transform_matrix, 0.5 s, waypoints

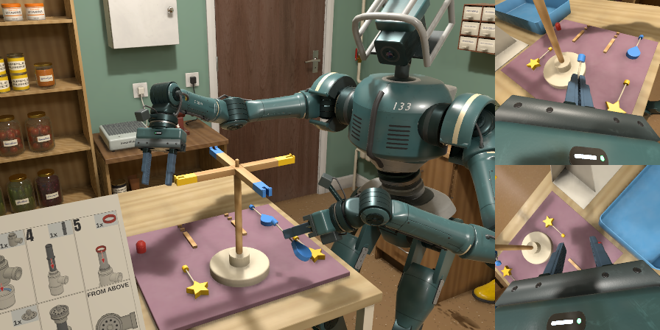R 685 -232 211, 42 34 -84, 60 -80 -2, 46. L 518 36 111, 30 -81 -50, -94 -17 -30, 2. Base. Camera 1216 650 639, -63 -68 -36, -73 69 -1
right matrix: 0.678 0.601 0.423 0.685 0.496 -0.799 0.339 -0.232 0.542 -0.020 -0.840 0.211; gripper: 0.046
left matrix: -0.160 -0.940 0.301 0.518 -0.558 -0.165 -0.813 0.036 0.815 -0.298 -0.498 0.111; gripper: 0.002
base: 0.000 0.000 0.000

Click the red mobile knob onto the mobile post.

right matrix: 0.796 0.226 0.561 0.706 0.184 -0.974 0.131 -0.281 0.576 -0.001 -0.817 0.072
left matrix: -0.170 -0.800 0.576 0.516 -0.397 -0.479 -0.783 0.030 0.902 -0.362 -0.236 0.140; gripper: 0.000
